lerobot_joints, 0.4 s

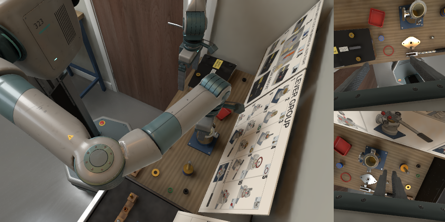R joints 81 23 -84 83 -100 91 -116, 678 -100 190, 1 0 -100, -7 -100 0, 16. L joints 112 28 -128 110 100 -59 61, 564 150 206, 0 0 -100, -20 -98 0, 128. Torso joints 836. Base. Camera 661 -497 903, -16 54 -83, 96 29 0
{"right_j1.pos": 80.7, "right_j2.pos": 22.8, "right_j3.pos": -83.8, "right_j4.pos": 83.3, "right_j5.pos": -99.5, "right_j6.pos": 91.4, "right_j7.pos": -116.1, "right_grip.pos": 12, "left_j1.pos": 111.7, "left_j2.pos": 28.0, "left_j3.pos": -127.7, "left_j4.pos": 110.0, "left_j5.pos": 100.5, "left_j6.pos": -58.9, "left_j7.pos": 61.0, "left_grip.pos": 100, "t1.pos": 836.0, "forward.pos": 0.0, "left.pos": 0.0, "turn_left.pos": 0.0}

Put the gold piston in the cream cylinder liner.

{"right_j1.pos": 76.9, "right_j2.pos": 33.7, "right_j3.pos": -88.5, "right_j4.pos": 106.6, "right_j5.pos": -121.1, "right_j6.pos": 85.3, "right_j7.pos": -96.9, "right_grip.pos": 23, "left_j1.pos": 111.7, "left_j2.pos": 28.0, "left_j3.pos": -127.7, "left_j4.pos": 110.0, "left_j5.pos": 100.4, "left_j6.pos": -58.9, "left_j7.pos": 60.9, "left_grip.pos": 100, "t1.pos": 835.9, "forward.pos": 0.0, "left.pos": 0.0, "turn_left.pos": 0.0}
